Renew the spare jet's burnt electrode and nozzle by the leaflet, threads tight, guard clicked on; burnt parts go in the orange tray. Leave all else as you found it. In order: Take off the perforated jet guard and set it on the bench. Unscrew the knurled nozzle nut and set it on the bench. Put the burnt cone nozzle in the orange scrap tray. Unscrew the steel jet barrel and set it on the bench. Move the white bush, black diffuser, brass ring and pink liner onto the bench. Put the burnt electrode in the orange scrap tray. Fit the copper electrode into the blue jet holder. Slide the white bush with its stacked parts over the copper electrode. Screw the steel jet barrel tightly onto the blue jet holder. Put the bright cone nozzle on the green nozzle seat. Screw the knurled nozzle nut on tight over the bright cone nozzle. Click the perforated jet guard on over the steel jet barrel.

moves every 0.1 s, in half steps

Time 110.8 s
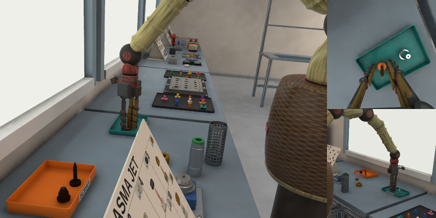C518 R471609518501600500554499584037e541463500

hold
hold
hold
hold
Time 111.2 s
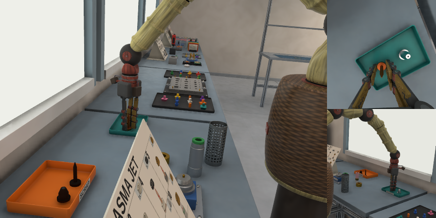C518 R471609518501600500554499584028e541463501

R502496501
R502488501
R502476501
R503456500
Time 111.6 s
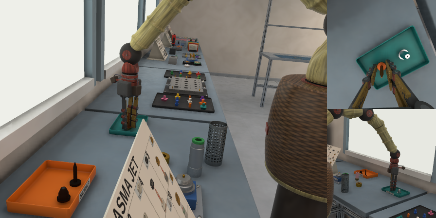C518 R471608519501600500554499584028e542462500

R504440501
R502430501
R502434501
R504450501
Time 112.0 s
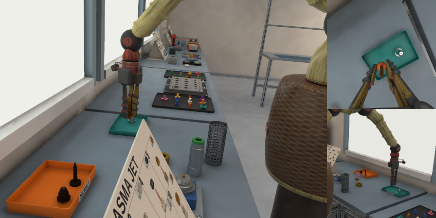C518 R471595518500600500554500584028e545453499

R503470502
R502484501
hold
hold
